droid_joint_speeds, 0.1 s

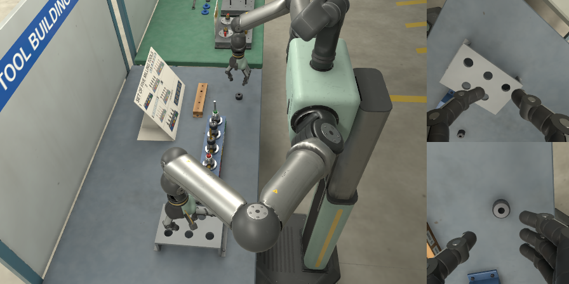R joints 97 95 -125 97 -62 -4 -79, 323 -595 130, 0 0 -100, -99 16 0, 52, tips 0 -36 145, 23 34 146, 0 34 147, -23 34 147. L joints 120 63 -122 117 -80 10 -7, 452 349 316, 1 0 -100, 85 52 1, 32, tips 0 26 145, 23 -103 129, 0 -24 146, -23 -102 129. Torso joints 895. Base. Camera 259 891 1346, 9 -65 -75, -99 -9 -5

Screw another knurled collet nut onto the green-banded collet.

[-0.39, -0.36, -0.30, -0.32, 0.69, 0.16, -0.12, 0.59, 0.000, 0.000, 0.000, 0.000, 0.000, 0.000, 0.000, 0.000, 0.000, 0.000, 0.000, 0.000, 0.00, 0.01, 0.00, 0.01, 0.00, 0.00, 0.00, 0.74, 0.000, 0.000, 0.000, 0.000, 0.000, 0.000, 0.000, 0.000, 0.000, 0.000, 0.000, 0.000, 0.001, 0.000, 0.000, 0.00]
